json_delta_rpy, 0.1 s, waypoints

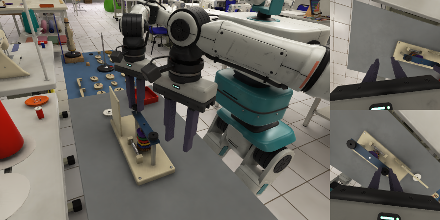R 484 -76 161, 0 1 -100, 51 -86 0, 27. L 466 182 204, 0 0 -100, 39 -92 0, 44. Base. Camera 673 502 532, -39 -75 -54, -90 44 4

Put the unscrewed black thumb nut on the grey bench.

{"right": {"position": {"x": -1.2, "y": -1.3, "z": 10.5}, "rotation": {"roll": 0.0, "pitch": 0.0, "yaw": -0.3}, "grip": 0.00}, "left": {"position": {"x": 3.0, "y": -14.9, "z": -0.9}, "rotation": {"roll": 0.0, "pitch": 0.0, "yaw": -0.1}}, "base": {"forward": -0.3, "left": 0.0, "turn_left": 0.0}}
